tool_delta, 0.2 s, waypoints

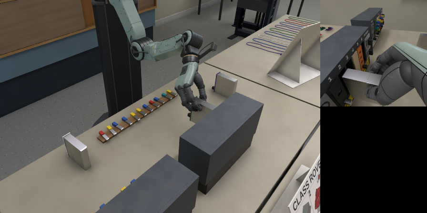R 151 595 798, 43 80 -41, -69 1 -72, 21, tips 19 35 148, 30 75 150, 8 76 149, -14 51 68. Base. Camera 754, 0 60 80, 100 0 0

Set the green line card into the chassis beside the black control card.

R508500503499501500485t504530489i498484495m499486494r500500500 B500500500
